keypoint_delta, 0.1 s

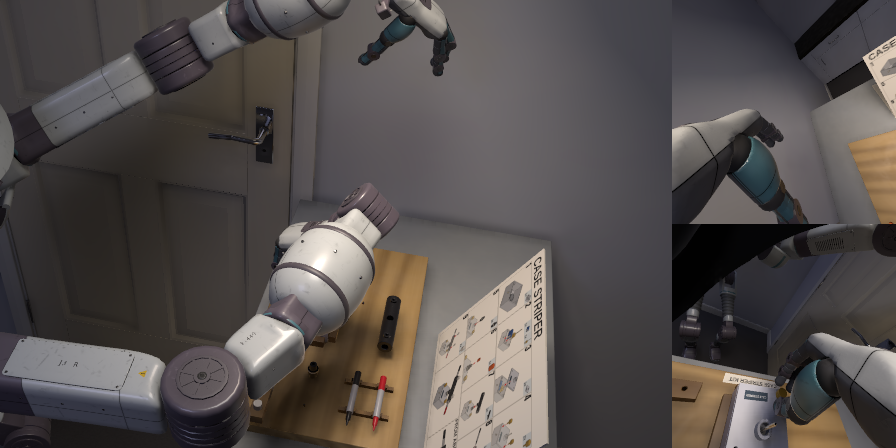R -6 1059 1129, -3 100 4, -84 -4 54, 18, tips 21 39 154, 34 77 155, 9 77 155. L 167 680 1332, -21 93 31, -97 -16 -21, 119, tips 21 14 152, 30 -130 154, 6 -130 154. Base. Camera 1157, 4 63 78, 100 -6 0

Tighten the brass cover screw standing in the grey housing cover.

R500500505509500508489500478t500500500i500500500m500501500 L499500500t500500500
